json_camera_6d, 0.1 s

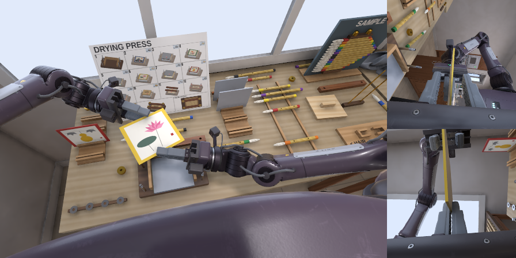R -85 61 496, -99 -14 -9, -14 46 88, 2. L -137 -36 540, 95 31 -2, 14 -46 -88, 35. Base. Head -12 59. Camera 1457, 0 -51 -86
{"right": {"position": [-0.085, 0.061, 0.496], "rotation": [0.081, -0.878, 0.472, -0.139, 0.459, 0.877], "gripper": 0.002}, "left": {"position": [-0.137, -0.036, 0.540], "rotation": [0.280, -0.830, 0.482, 0.137, -0.462, -0.876], "gripper": 0.035}, "base": [0.000, 0.000, 0.000], "head": [-0.202, 1.030]}

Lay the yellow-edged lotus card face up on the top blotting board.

{"right": {"position": [-0.085, 0.061, 0.496], "rotation": [0.081, -0.878, 0.472, -0.140, 0.459, 0.878], "gripper": 0.000}, "left": {"position": [-0.143, -0.037, 0.540], "rotation": [0.280, -0.831, 0.480, 0.138, -0.460, -0.877], "gripper": 0.035}, "base": [0.000, 0.000, 0.000], "head": [-0.199, 1.027]}
